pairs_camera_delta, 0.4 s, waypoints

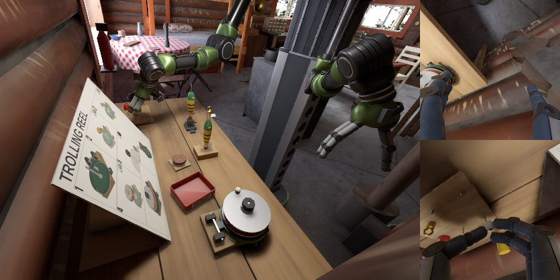R -326 -117 813, -51 78 36, 4 44 -90, 5, tips 0 -12 129, 12 13 131, -12 7 130. L 361 46 473, -16 92 36, 96 23 -16, 126, tips 0 75 145, 12 -74 147, -12 -74 147. Base. Camera 1318, 9 -80 -59

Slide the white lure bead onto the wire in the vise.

R: position x=+115 y=-66 z=-45 rotation rx=+2.5 ry=-22.7 rz=-16.7 grip=-3 thumb thumb_x=+0 thumb_y=+2 thumb_z=-1 index index_x=+0 index_y=-3 index_z=-1 middle middle_x=+0 middle_y=+0 middle_z=+0 | L: position x=+0 y=+0 z=+0 rotation rx=-0.1 ry=+0.0 rz=+0.0 | base forward=+0 left=+0 turn_left=+0.0
